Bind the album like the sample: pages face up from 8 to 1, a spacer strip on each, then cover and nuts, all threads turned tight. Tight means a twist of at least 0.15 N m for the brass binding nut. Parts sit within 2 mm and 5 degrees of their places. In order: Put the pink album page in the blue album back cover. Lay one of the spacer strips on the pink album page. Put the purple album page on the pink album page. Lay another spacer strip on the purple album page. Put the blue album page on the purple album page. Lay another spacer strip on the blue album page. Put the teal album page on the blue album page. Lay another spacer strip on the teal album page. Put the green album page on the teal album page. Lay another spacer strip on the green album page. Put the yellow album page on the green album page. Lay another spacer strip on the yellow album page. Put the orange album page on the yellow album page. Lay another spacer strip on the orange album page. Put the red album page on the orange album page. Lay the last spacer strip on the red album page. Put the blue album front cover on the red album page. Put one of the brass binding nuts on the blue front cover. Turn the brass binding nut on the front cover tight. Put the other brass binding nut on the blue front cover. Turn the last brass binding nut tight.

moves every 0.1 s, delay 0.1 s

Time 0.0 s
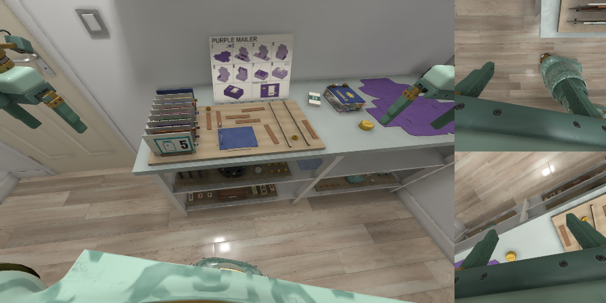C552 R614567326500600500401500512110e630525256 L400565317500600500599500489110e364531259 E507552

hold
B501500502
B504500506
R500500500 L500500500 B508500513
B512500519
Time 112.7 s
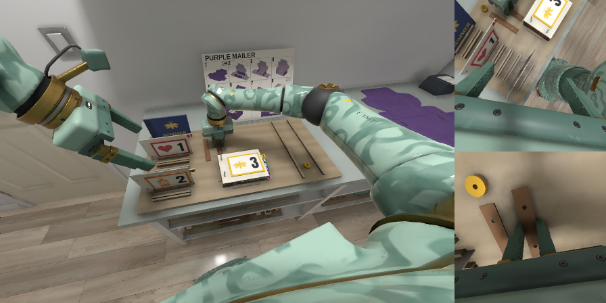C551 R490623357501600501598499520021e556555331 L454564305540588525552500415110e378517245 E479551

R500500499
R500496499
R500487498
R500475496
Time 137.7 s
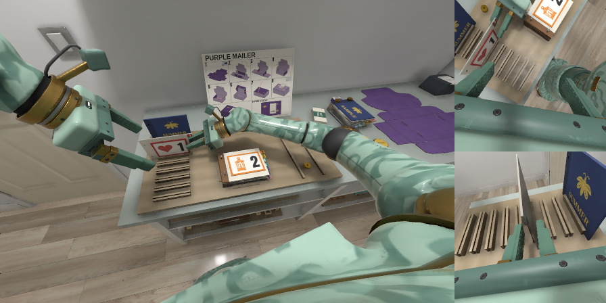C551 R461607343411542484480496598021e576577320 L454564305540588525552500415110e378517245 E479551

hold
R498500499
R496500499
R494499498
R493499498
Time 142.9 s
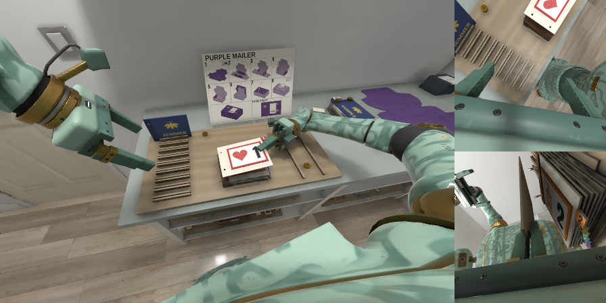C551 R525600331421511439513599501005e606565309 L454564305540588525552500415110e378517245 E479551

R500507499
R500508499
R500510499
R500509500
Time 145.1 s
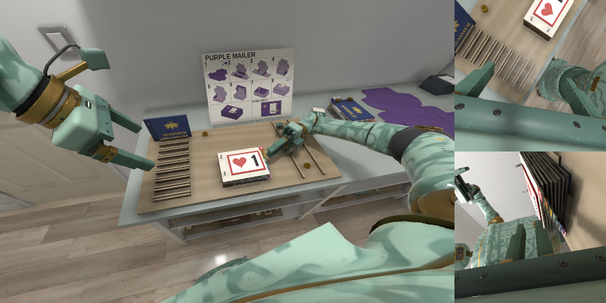C551 R537604334421511440513599501017e608564307 L454564305540588525552500415110e378517245 E479551

R499485513512504507500
R480491517519507510500e500498501
R466498522526510513500e497502501
R456501526531512513500
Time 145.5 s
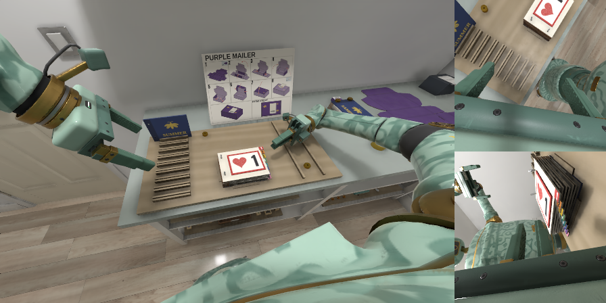C551 R535600340416514448503598521017e608563307 L454564305540588525552500415110e378517245 E479551

R452504527534512512500
R450504528535512509500
R449505528536511506500
R448506529537509504500
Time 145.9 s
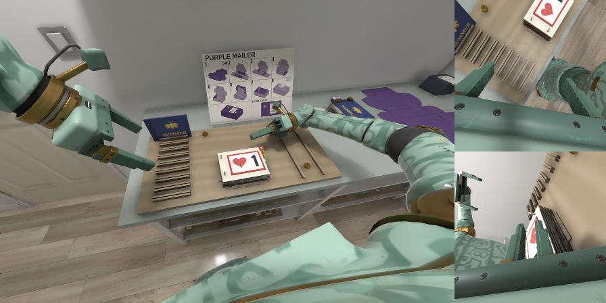C551 R515601351406518470494576564017e603568310 L454564305540588525552500415110e378517245 E479551

R447507529538506501500
R447507528538502498500
R447507527537498496500
R448509526537494495500
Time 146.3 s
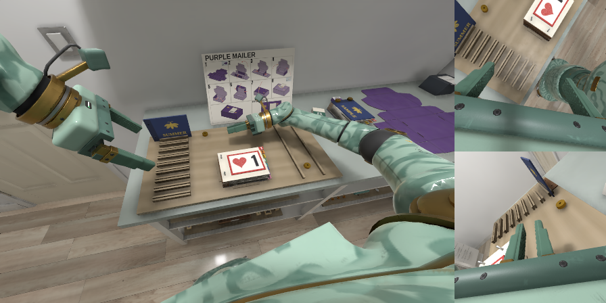C551 R493604362405528487496532595017e589574316 L454564305540588525552500415110e378517245 E479551

R448509525536491494500
R451509524534488493500
R454509521532487493500
R463508517527488495500
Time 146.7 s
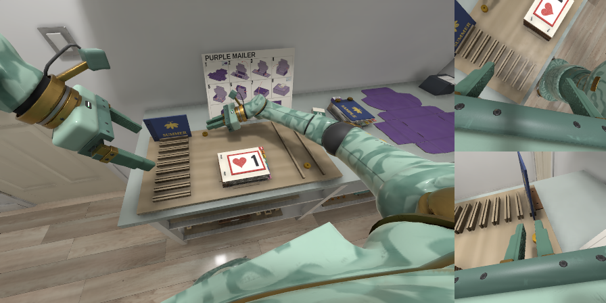C551 R472608372409539489482484597017e566573324 L454564305540588525552500415110e378517245 E479551

R474506511519491496500
R485503506511495497500
hold
R499500501
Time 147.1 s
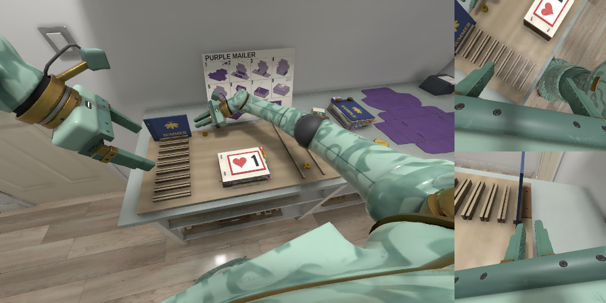C551 R463610376412545489470463588017e555570325 L454564305540588525552500415110e378517245 E479551

R500500500500500500500
R500500500
hold
hold
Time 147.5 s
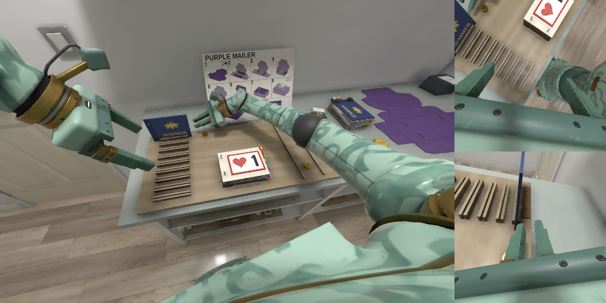C551 R463610376412546489470463588017e554570325 L454564305540588525552500415110e378517245 E479551

R500498500
Re503500502 L500499499e500501500
Re507503504 L500498499e500503500
R500499499e510507505 Le499505501
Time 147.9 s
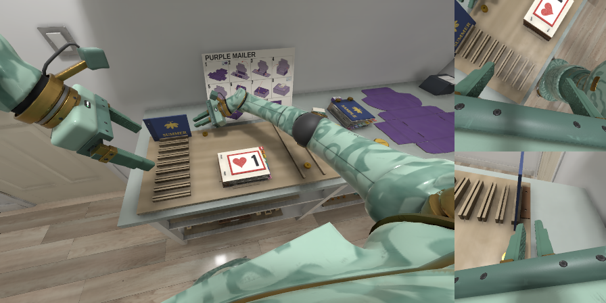C551 R463609376412546489470463588017e555570326 L454563305540588525552500415110e378516245 E479551

Re511510506 Le499507501
R500497500e512511507 Le499508502
Re513513509 Le499509502
Re513513509 Le500510503
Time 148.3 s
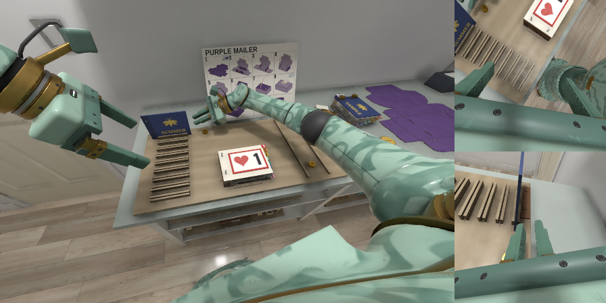C551 R464602373412546489470463588017e561567326 L455556302540588525552500415110e379513243 E479551

R500498500e512513509 Le500511503
Re511513509 Le500511503
Re510514509 Le500511503
R500498499500499501500e509513508 Le500511503
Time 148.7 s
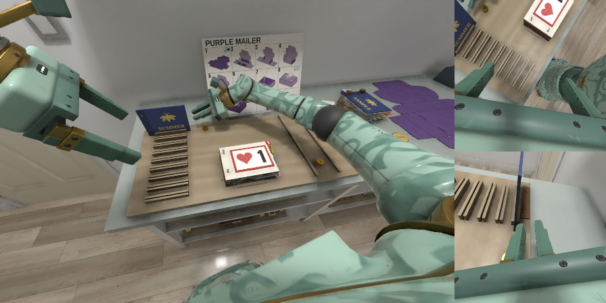C551 R465593369412546489470463588017e568564326 L457546298540588525553500415110e380508240 E479551

R500499499e507511508 L501500499e500510503
Re506510506 Le500509503
Re504508505 Le500507503
Re503506504 Le500505502
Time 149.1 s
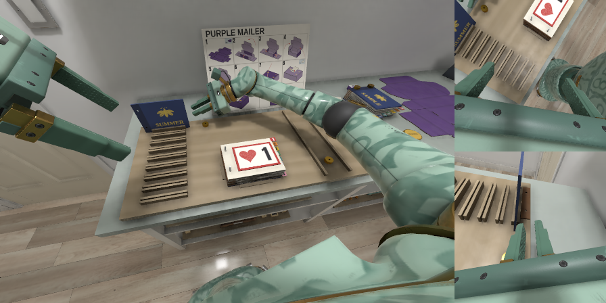C551 R467586366412546489469463588017e572561325 L458539295540588525553500415110e381505238 E479551

R500501499
hold
R500499500
hold
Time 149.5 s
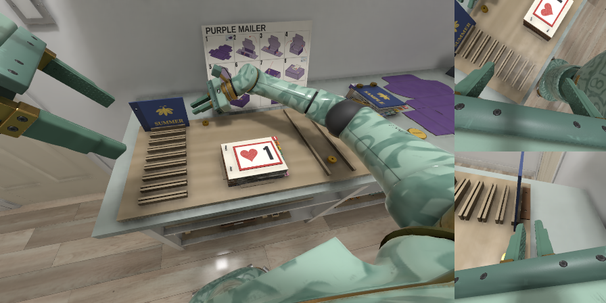C551 R467584365412546488469463588017e572560325 L459538294540588525552500415110e382504237 E479551

L500501500
hold
R499501499
R495503500500498500500
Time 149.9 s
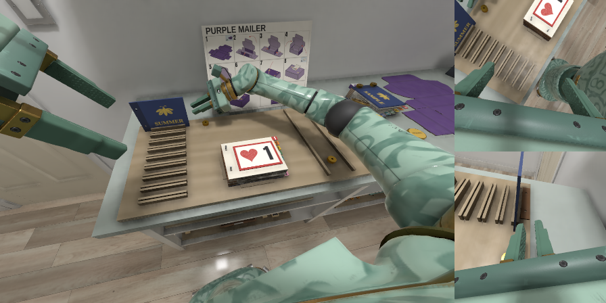C551 R467584365412545488469463588017e572560325 L459538294540588525552500415110e382504237 E479551

R491505502500496501500
R485507504499494501500
R481509502499494501500
R479509499499495502500
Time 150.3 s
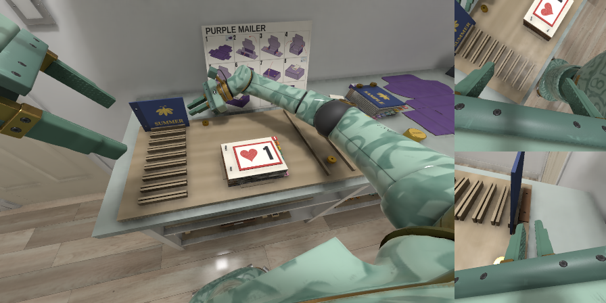C551 R461587366412544481463463585017e562561326 L459538294540588525552500415110e382504237 E479551

R479508497500497502500
R479507496500498501500
R480507495500499501500
R482506495
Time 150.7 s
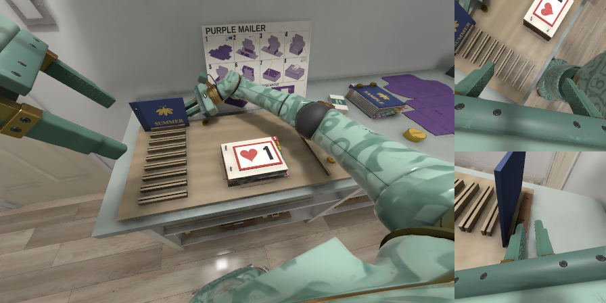C551 R452590365412542477461463584017e552563325 L459538294540588525552500415110e382504237 E479551

R485504496
R486503497500500500500
R488503497
R490502497
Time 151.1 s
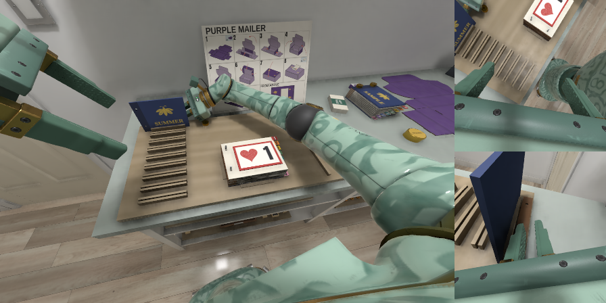C551 R446592363412541477461463584017e546563325 L459538294540588525552500415110e382504237 E479551

R494501498
hold
R499500499
hold
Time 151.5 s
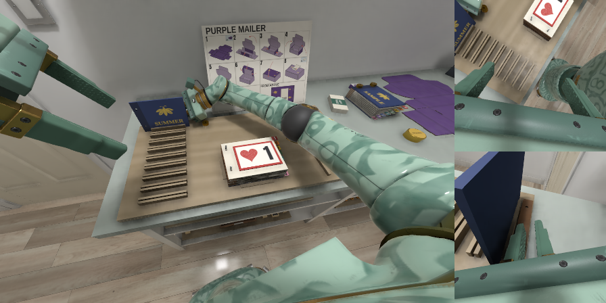C551 R444593363412542477461463584017e545563324 L459538294540588525552500415110e382504237 E479551

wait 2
R500501500
R500502500
R500503500
R500503500
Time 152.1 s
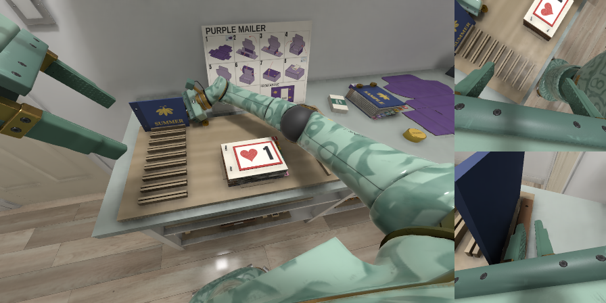C551 R444593363412541477461463584016e544564324 L459538294540588525552500415110e382504237 E479551

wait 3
R500502500
R501502500
R502502500
R504502500501500498500
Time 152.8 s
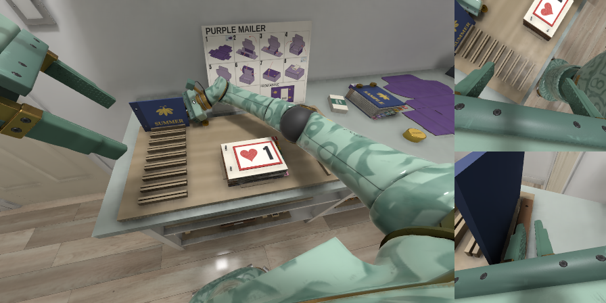C551 R444593363412541477461463584016e544564324 L459538294540588525552500415110e382504237 E479551

R506502501501500497500
R509502502501500496500
R510502502501500495500
R512503503501500494500
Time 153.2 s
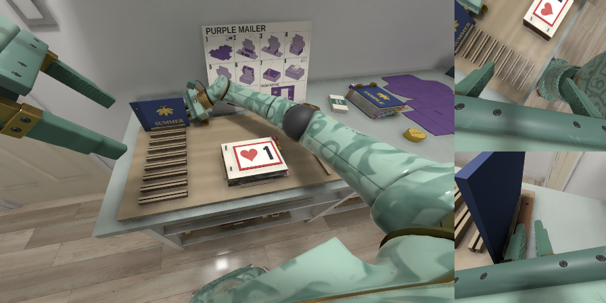C551 R447593363413545478460463584016e547563325 L459538294540588525552500415110e382504237 E479551

R514503503501500494500
R514503503501500494500
R514503503501500493500
R514502503501499493500
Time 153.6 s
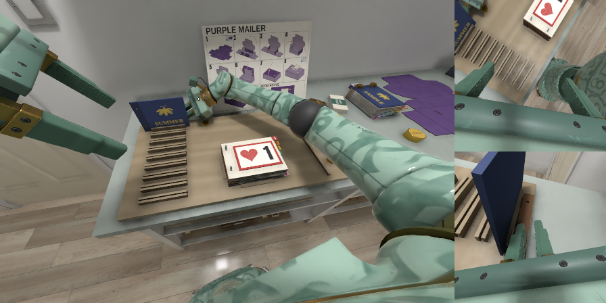C551 R451593365417551479457466584016e550560326 L459538294540588525552500415110e382504237 E479551

R513502502501499493500
R511501502501500495500
R508502502501500496500
R505501501
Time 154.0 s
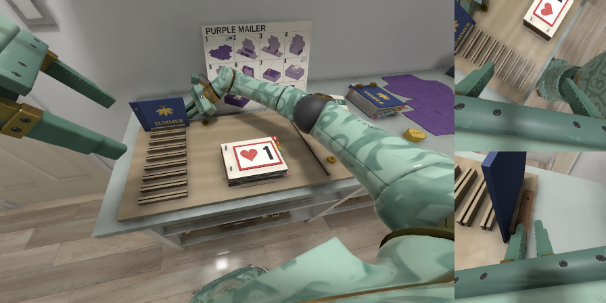C551 R455594365421557479455468583016e552558327 L459538294540588525552500415110e382504237 E479551

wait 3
R501502500
hold
R501503500
R502503500
R503503501
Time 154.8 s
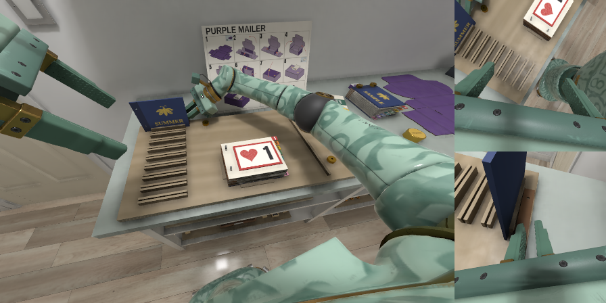C551 R456594366421558479454468583016e552558327 L459538294540588525552500415110e382504237 E479551

R504504501
R506504501
R509503502
R511503503
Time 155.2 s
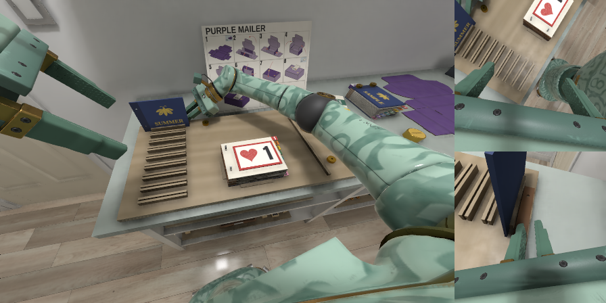C551 R458594366421558479454468583016e554558327 L459538294540588525552500415110e382504238 E479551

R512504503
R512503502
R514502503
R516503504
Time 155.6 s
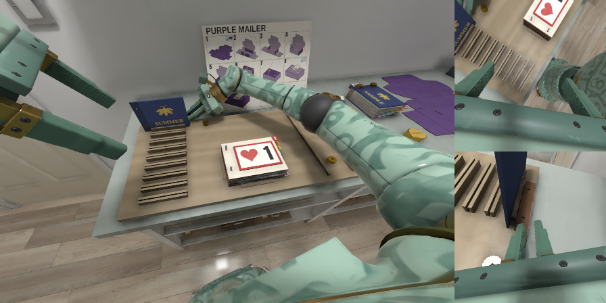C551 R462594367421557479454468583016e557558327 L459538294540588525552500415110e382504237 E479551

R515504504
R515504504
R516504504
R517504504
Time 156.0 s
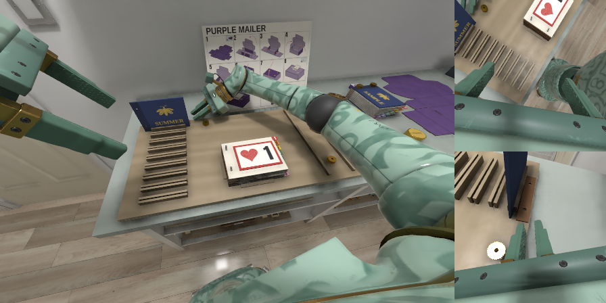C551 R467594369420557478454468583016e561558327 L459538294540588525552500415110e382504238 E479551

R517504504
R517504504
R517504504
R518504505
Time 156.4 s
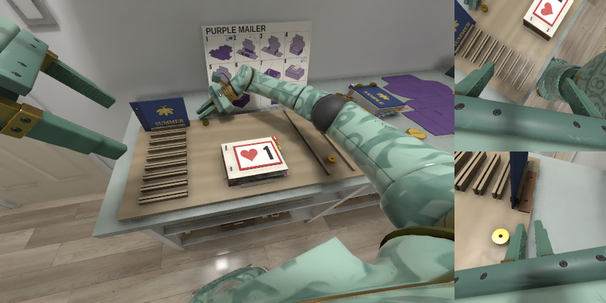C551 R472594370420556478455468583016e564558327 L459538294540588525552500415110e382504238 E479551

R518504505501500498500
R515504504
R512504503
R509504502
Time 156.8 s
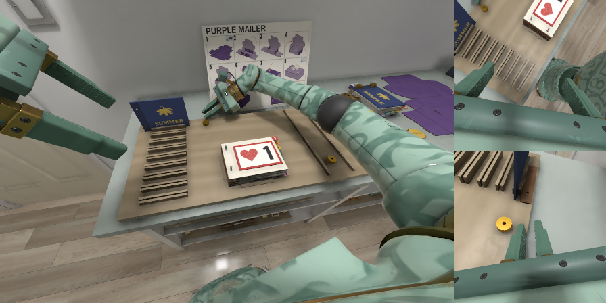C551 R477594371420557479455468583016e567558327 L459538294540588525552500415110e382504238 E479551

R507504502501500498500
hold
hold
R501498500501500498500
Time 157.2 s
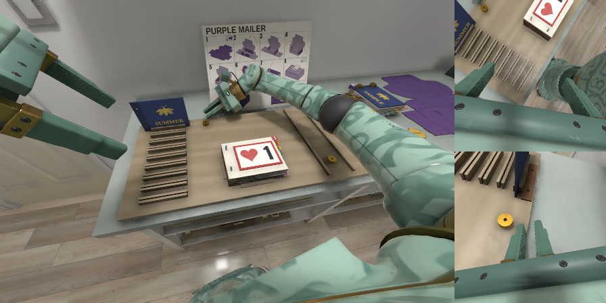C551 R477594371420557479455467583016e568558327 L459538294540588525552500415110e382504238 E479551

R500497500503500496500
R494494498504499493500
R485493496505498492500
R477494493505498492500
